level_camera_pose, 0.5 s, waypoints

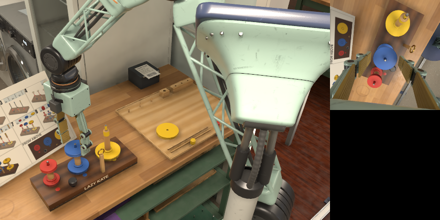R -276 849 889, 0 100 0, 82 0 -58, 86. Base. Camera 1012, 2 62 79, 100 -4 0
R431712472500600500582500442086 B500500500

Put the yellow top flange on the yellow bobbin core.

R448705485500600500582500442110
